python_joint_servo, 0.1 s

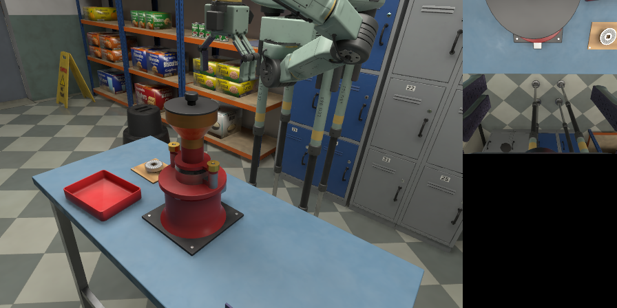R joints -66 112 61 97 63 114 138, 646 90 352, 0 0 -100, -2 -100 0, 120. Torso joints 607. Camera 1177 531 512, -70 -54 -47, -63 78 5
arm.servo_j([-1.146, 1.952, 1.059, 1.689, 1.091, 1.991, 2.416])
arm.gripper.move(0.120)
torso.move(0.607)

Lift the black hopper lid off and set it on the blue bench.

arm.servo_j([-1.084, 1.967, 1.094, 1.586, 1.127, 2.001, 2.456])
arm.gripper.move(0.080)
